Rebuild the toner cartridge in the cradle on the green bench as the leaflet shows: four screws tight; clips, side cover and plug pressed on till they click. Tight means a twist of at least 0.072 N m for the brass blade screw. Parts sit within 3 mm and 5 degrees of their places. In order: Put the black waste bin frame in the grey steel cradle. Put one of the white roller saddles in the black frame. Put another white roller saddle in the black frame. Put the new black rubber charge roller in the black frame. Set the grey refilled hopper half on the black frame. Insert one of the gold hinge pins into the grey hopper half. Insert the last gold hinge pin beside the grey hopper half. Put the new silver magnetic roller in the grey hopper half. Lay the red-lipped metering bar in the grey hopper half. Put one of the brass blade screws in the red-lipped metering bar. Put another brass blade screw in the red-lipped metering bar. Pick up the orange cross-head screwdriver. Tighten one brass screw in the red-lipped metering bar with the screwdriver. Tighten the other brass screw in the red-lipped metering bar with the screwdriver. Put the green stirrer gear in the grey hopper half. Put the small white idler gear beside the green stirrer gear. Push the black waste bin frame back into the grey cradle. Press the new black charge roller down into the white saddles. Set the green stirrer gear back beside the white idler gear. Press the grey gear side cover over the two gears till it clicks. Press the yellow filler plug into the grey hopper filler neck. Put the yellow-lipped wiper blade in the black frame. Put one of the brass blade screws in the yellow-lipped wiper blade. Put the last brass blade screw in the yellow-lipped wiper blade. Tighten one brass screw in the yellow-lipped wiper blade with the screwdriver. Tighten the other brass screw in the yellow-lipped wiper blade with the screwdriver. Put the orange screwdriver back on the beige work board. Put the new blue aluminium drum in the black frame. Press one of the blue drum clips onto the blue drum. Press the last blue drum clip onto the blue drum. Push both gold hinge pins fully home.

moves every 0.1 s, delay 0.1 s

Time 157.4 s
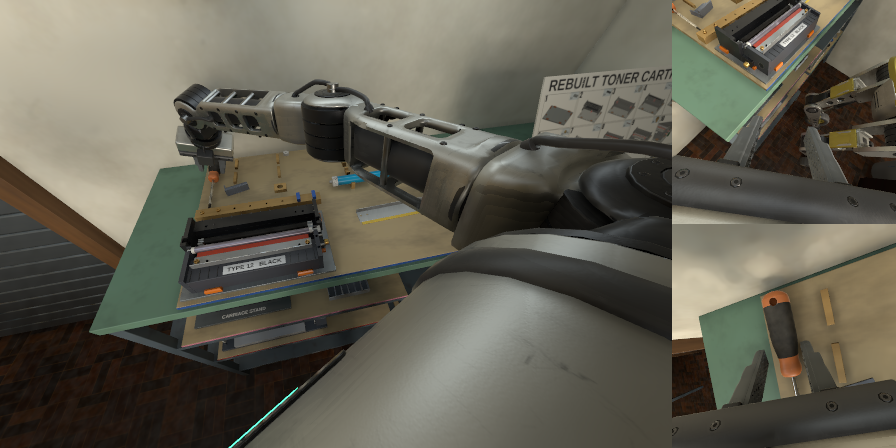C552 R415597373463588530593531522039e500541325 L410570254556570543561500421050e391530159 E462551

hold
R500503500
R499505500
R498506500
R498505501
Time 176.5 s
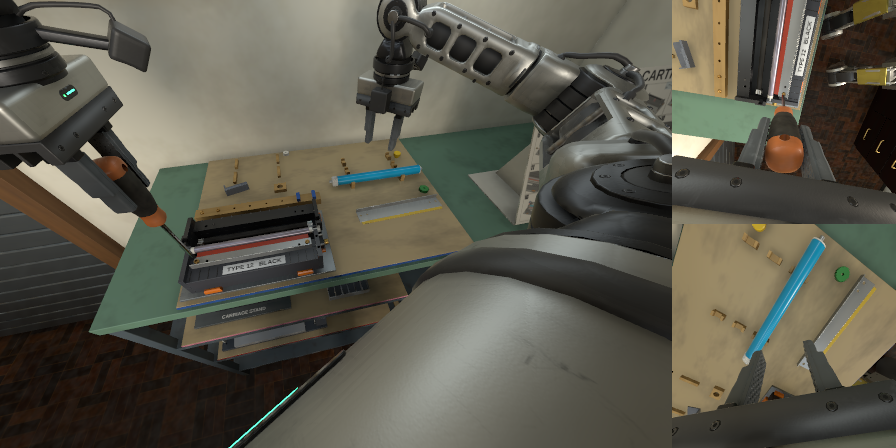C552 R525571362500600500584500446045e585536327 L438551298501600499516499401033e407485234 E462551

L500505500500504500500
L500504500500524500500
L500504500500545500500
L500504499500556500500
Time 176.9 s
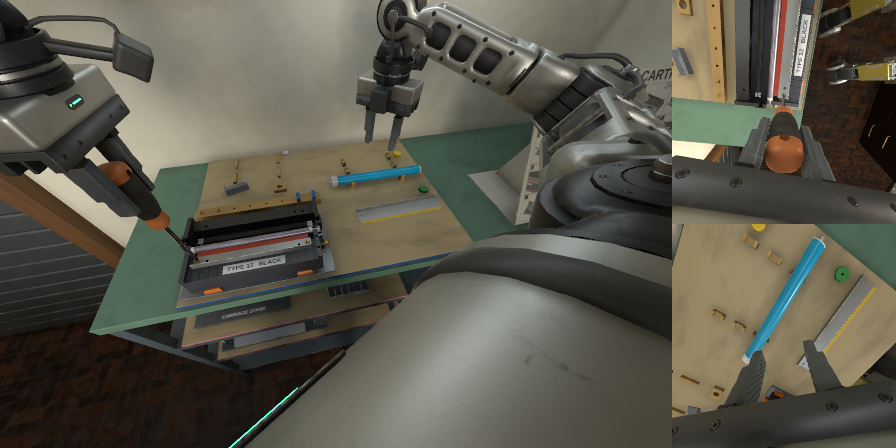C552 R525571362500600500584500446045e585536327 L438551298500600499493499400033e405488235 E462551

L500504499500558500500e492513503
L499504500500559500500e493513503
L499504500500559500500e493514503
L499504500500558500500e492514503
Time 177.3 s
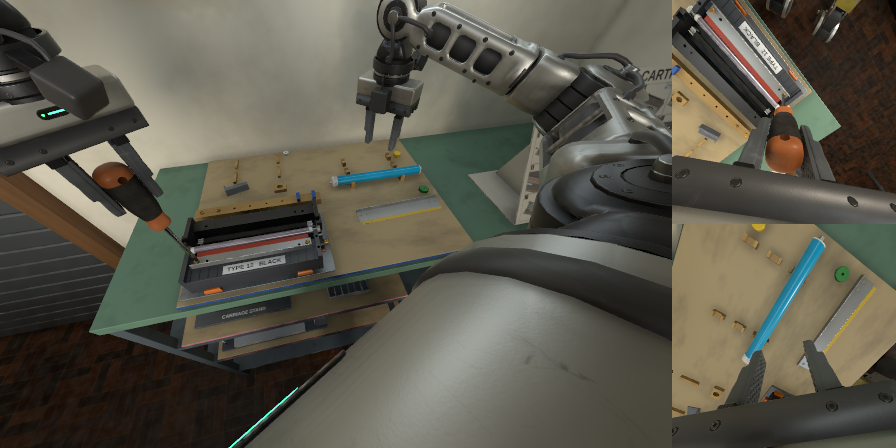C552 R525571362500600500584500446045e585536327 L438551298499600499421499439033e402493236 E462551

L499504500500558500500e493513502
L499504500500559500500e493513502
L499504500500559500500e494514502
L499504500500559500500e494513502
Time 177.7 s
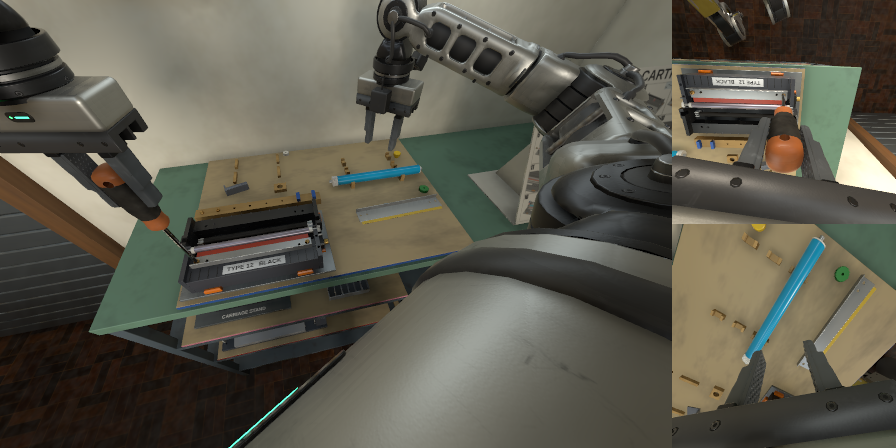C552 R525571362500600500584500446045e585536327 L438552298499600500402499519033e400498237 E462551

L499504500500559500500e494513501
L499504500500558499500e494513501
L499504501500558499500e495513501
L500504501500559500500e496512502
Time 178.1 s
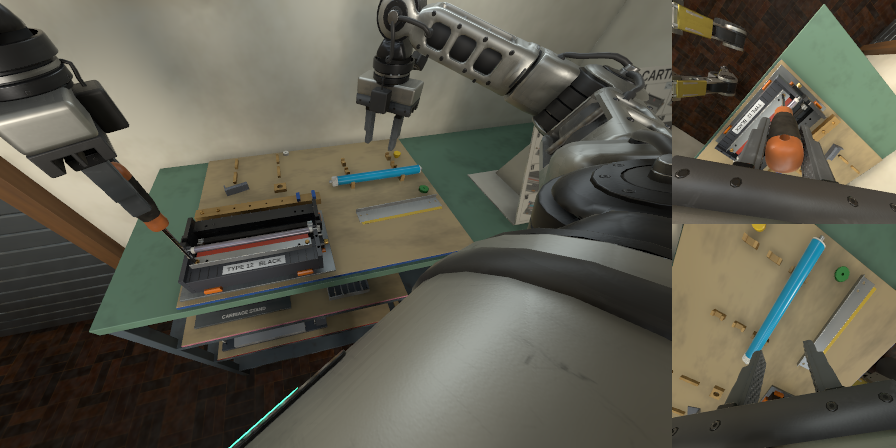C552 R525571362500600500584500446045e585536327 L438551298500600500450499586033e398503238 E462551

L500504501501559500500e496512502
L500505501501559499500e496512502
L500505501500558499500
L500505501500558499500
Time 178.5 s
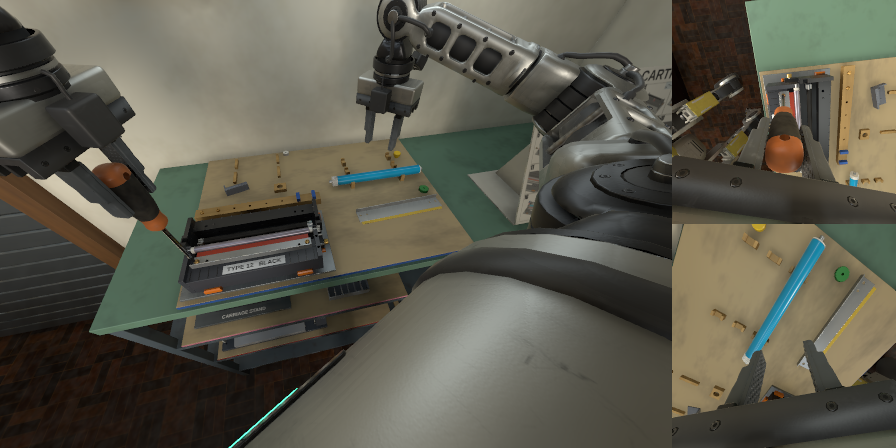C552 R525571362500600500584500446045e585536327 L438552298500600501532499595033e397507239 E462551

L500505501500559499500
L501505500500559499500
L501505500500555499500
L501505500500535499500
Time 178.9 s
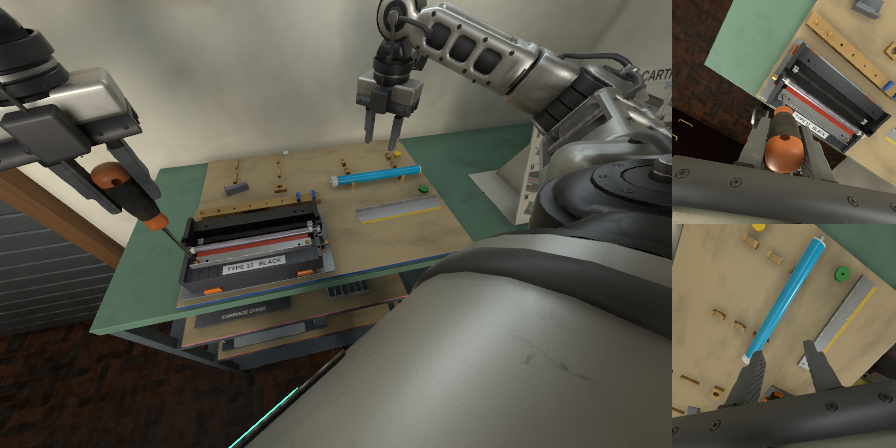C552 R525571362500600500584500446045e585536327 L438552298501600501592499539033e396511240 E462551

L501505500500514499500
hold
hold
L500498500499494499500
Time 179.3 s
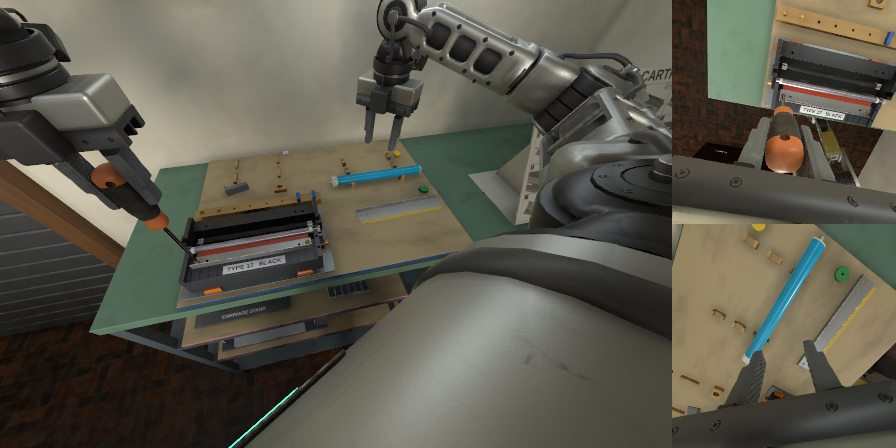C552 R525571362500600500584500446045e585536327 L438552298501600501598499519033e396512240 E462551

L500492500499489499500e502491499
L500491500500492500500
L500495500
L500499500500499500500
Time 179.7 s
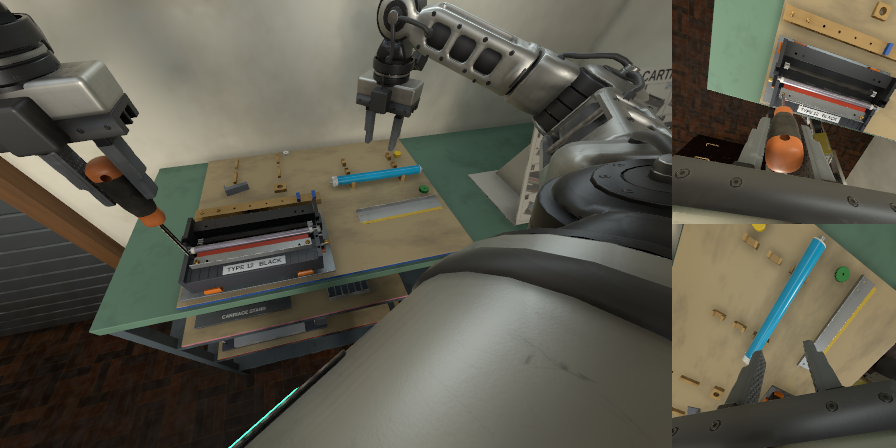C552 R525571362500600500584500446045e585536327 L438549298501600500596499529033e397509240 E462551

hold
hold
L500500500500477500500
L500500500500454500500
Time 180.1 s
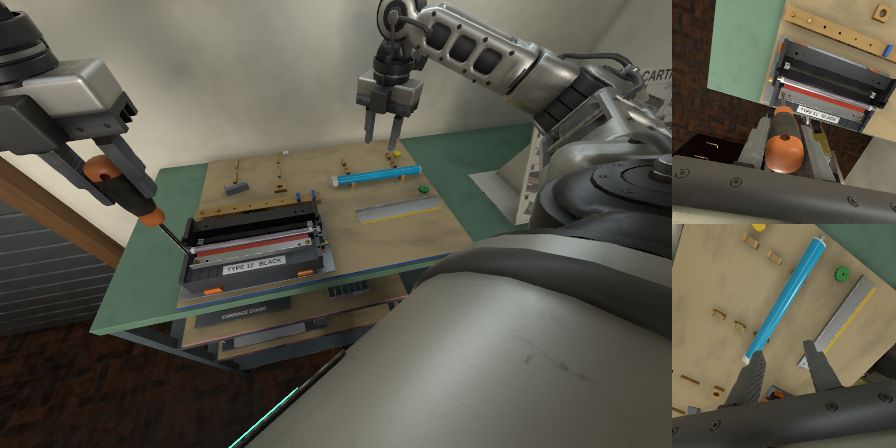C552 R525571362500600500584500446045e585536327 L438549298501600500595499533033e397509240 E462551

L500499500500445500500
L500500500500444500500
L500500500500444500500e502489496
L501500499500444500500
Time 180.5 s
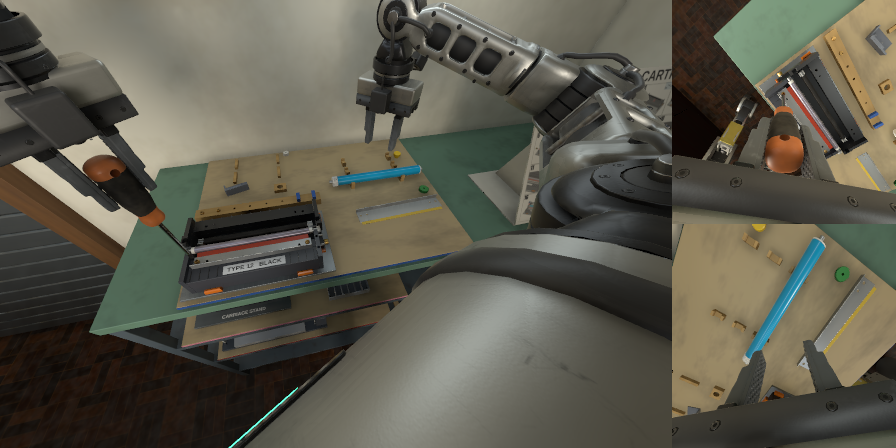C552 R525572362500600500584500446045e585536327 L438549298501600501542499591033e398505239 E462551

L501499499500444500500
L500500500500444500500
L500500500500444500500
L501500500500443500500e505488498
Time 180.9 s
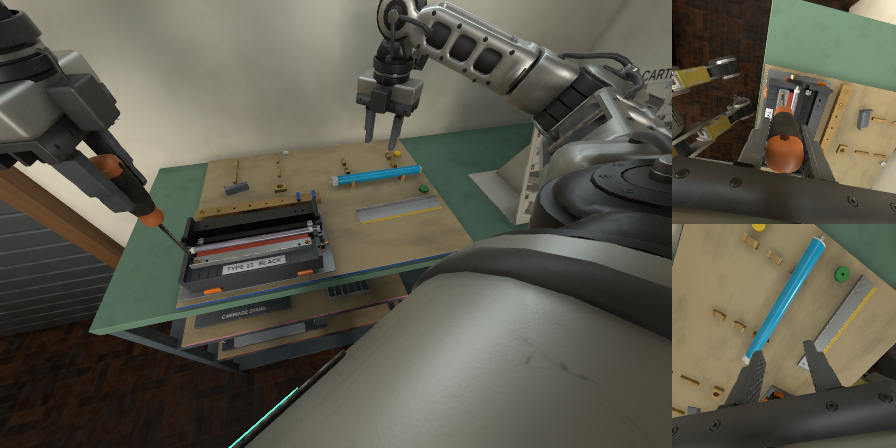C552 R525571362500600500584500446045e585536327 L438549298500600501461499592033e399501237 E462551

L501499500499443500500
L500499500500444500500
L500500500500444500500
L500500500500444500500e506486497
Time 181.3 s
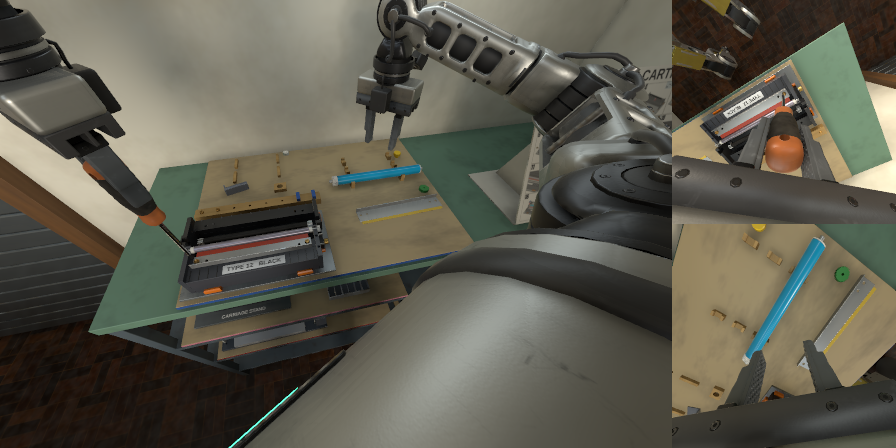C552 R525571362500600500584500446045e585535327 L438549298499600500406499533033e401496236 E462551

L500500500500444500500
L500499501500444500500
L500500500499444500500
L500500500499443500500
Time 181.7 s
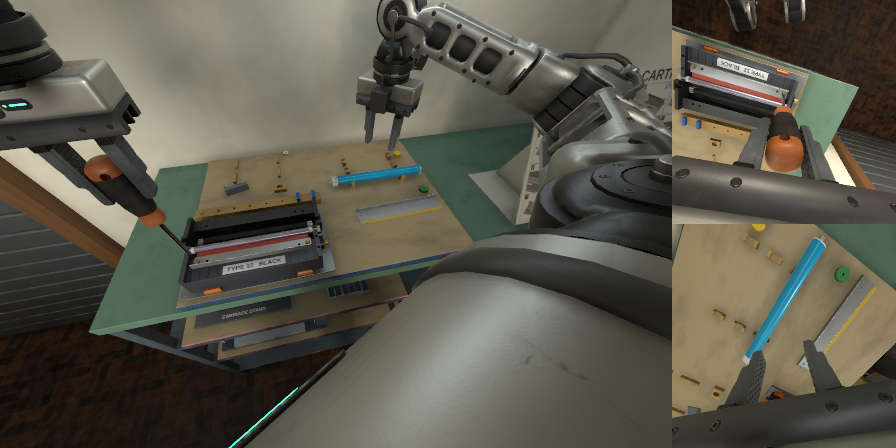C552 R525571362500600500584500446045e585536327 L438549298500600500412500453033e403491236 E462551

L500500500500443500500
L500499501500444500500e510485497
L500500500500444500500
L500499500500448501500
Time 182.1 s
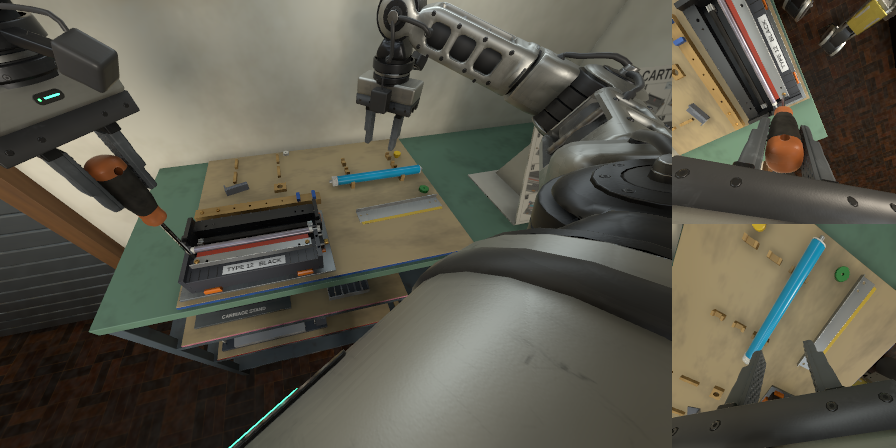C552 R525571362500600500584500446045e585536327 L438549298501600499476499403033e407485234 E462551

L500500500499467500500
hold
L500500500500498500500
hold
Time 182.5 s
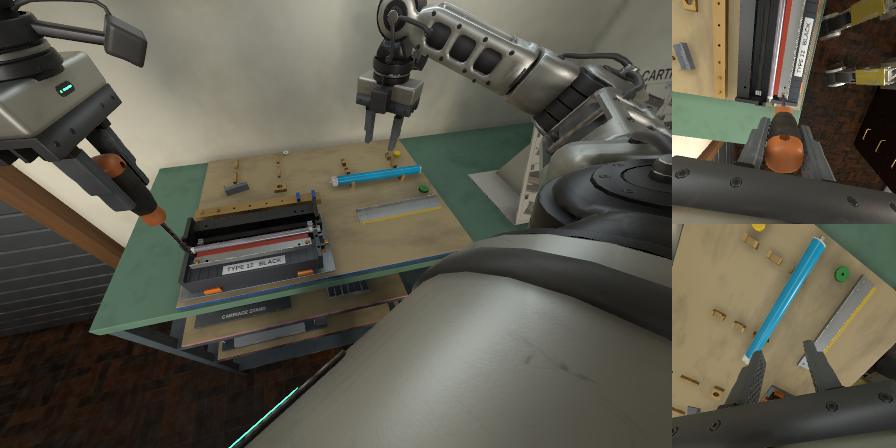C552 R525571362500600500584500446045e585536327 L438549298501600499515499401033e409483234 E462551

hold
L500504499
L500507499
L500508499
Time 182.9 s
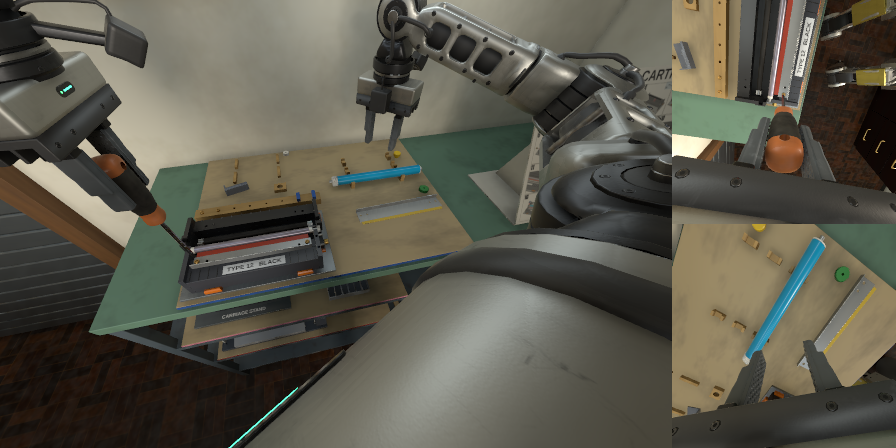C552 R525571362500600500584500446045e585536327 L438550298501600499516499401033e408484234 E462551

L500507500500503500500
L500505500500523500500
L500504500500545500500
L499504500500556500500
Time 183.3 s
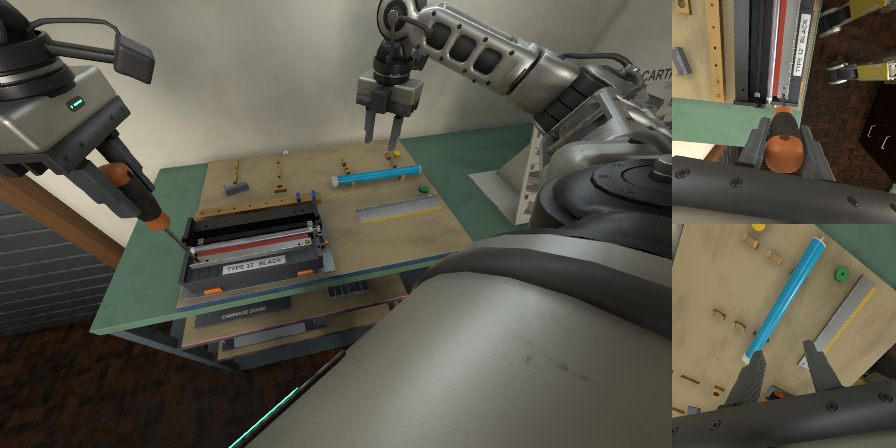C552 R525571362500600500584500446045e585536327 L438552298500600499493499400033e406487235 E462551

L500503500500558499500
L500501500500558499500e492512502
L500502499500558499500
L500502499500557500500
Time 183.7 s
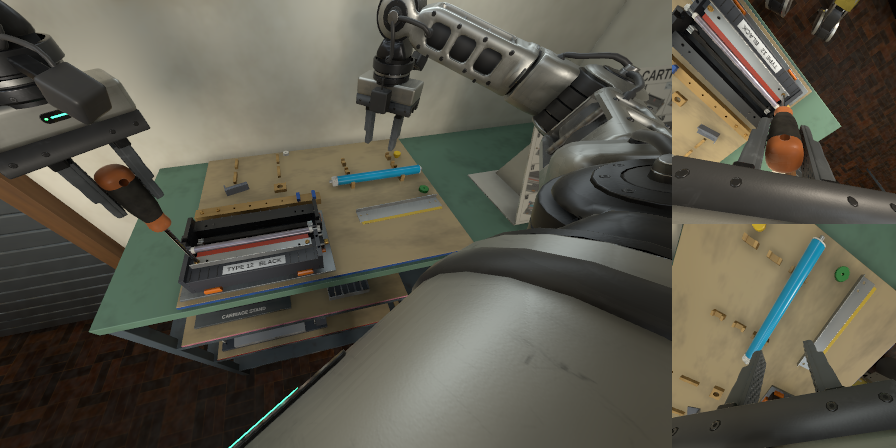C552 R525571362500600500584500446045e585536327 L438552298499600499421499439033e403492236 E462551

L500502499500557500500
L500502500499558500500
L500502500499558500500
L499502500499557500500e495511502
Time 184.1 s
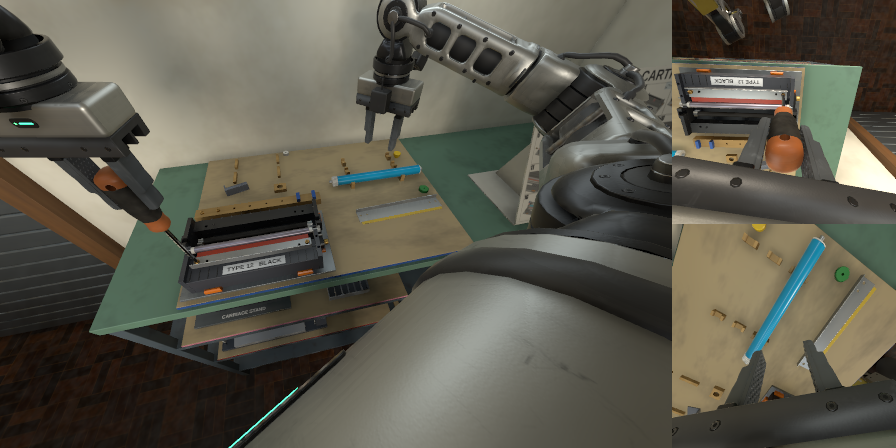C552 R525571362500600500584500446045e585536327 L438552298499600501402498519033e400498237 E462551

L499502499499557499500
L499502499499557500500
L499502499499558500500
L499502500499558500500e497510502
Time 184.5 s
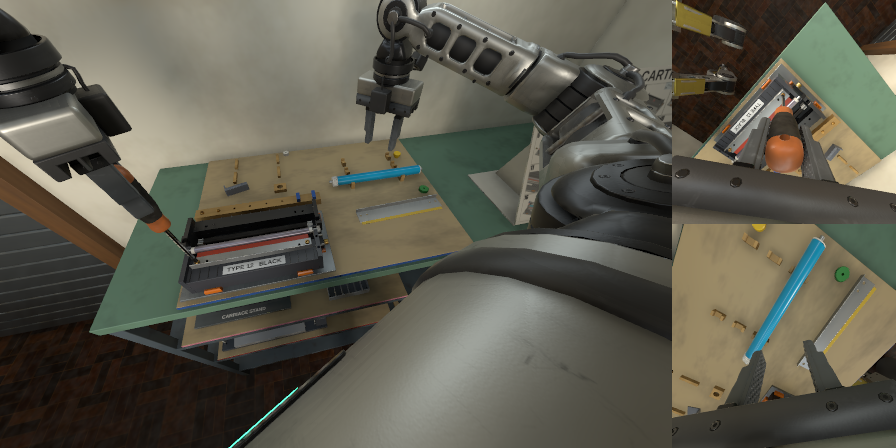C552 R525572362500600500584500446045e585536327 L438553298499600501449499586033e398503238 E462551

L499502500499557500500
L499502500500557500500
L499502500500558500500
L499502500500558500500
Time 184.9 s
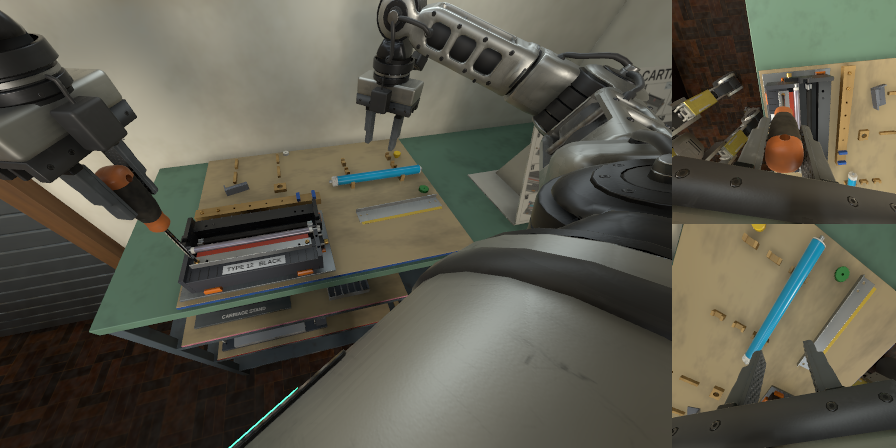C552 R525571362500600500584500446045e585536327 L438552298501600501531498595033e397507238 E462551

L500502501500557501500e500506503
L500502501500557501500
L500502501500554501500
L499502500500534500500
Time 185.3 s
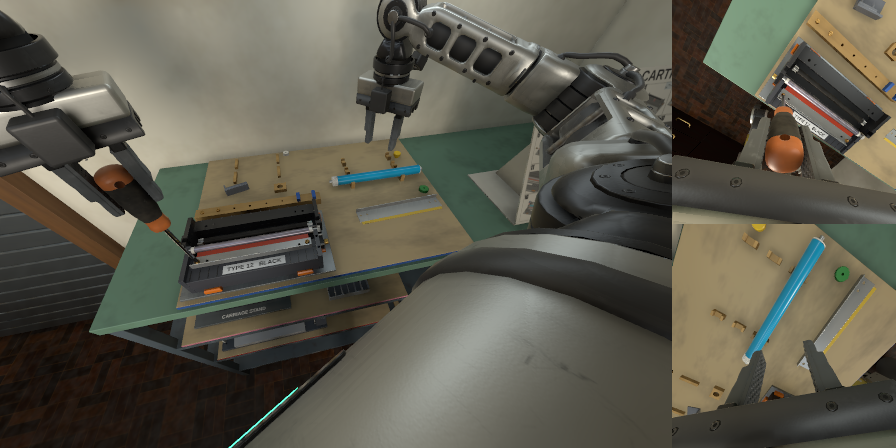C552 R525571362500600500584500446045e585536327 L438552298501600500592499540033e396510240 E462551

L499502500500512500500
hold
hold
L500497500500494501500
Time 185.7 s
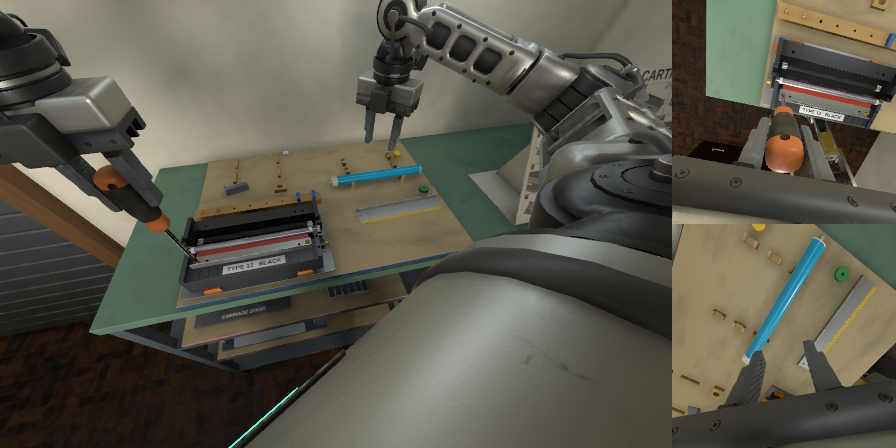C552 R525571362500600500584500446045e585536327 L438552298502600500598498521033e396511240 E462551

L500493500500485501500
L500493500500468500500
L500497500500453500500
L499500500500446500500e501489496
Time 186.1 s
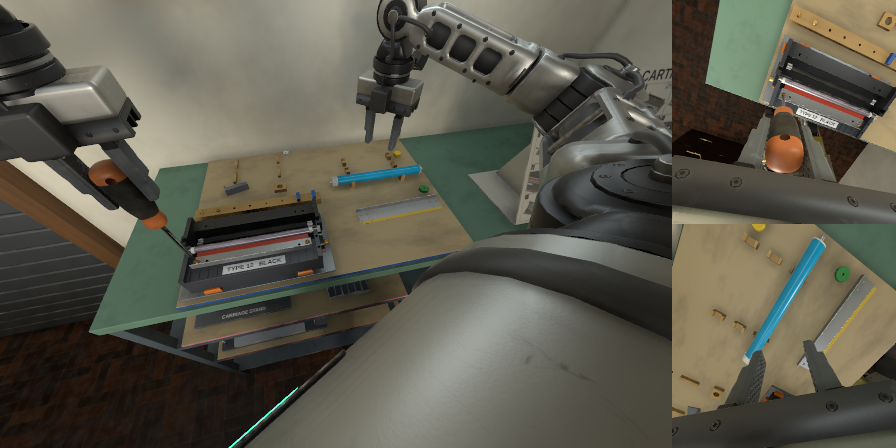C552 R525571362500600500584500446045e585536327 L438550298501600501585499552033e397508239 E462551

L500500500500444500500
L500499500500444500500
L500500499500444500500
L500500500500444500500
